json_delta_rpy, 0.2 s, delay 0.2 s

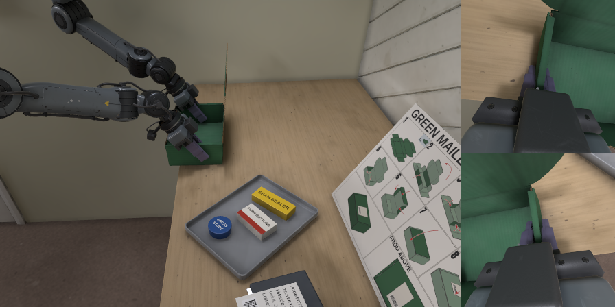R 474 -109 859, 57 0 -82, -3 -100 -2, 17. L 464 129 846, 55 -2 -84, -4 -100 0, 13. Base. Camera 541 -924 1455, 1 80 -59, 100 -4 -3

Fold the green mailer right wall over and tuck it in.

{"right": {"position": {"x": 0.0, "y": -0.5, "z": -2.8}, "rotation": {"roll": 0.2, "pitch": 0.0, "yaw": -0.1}, "grip": 0.13}, "left": {"grip": 0.04}}
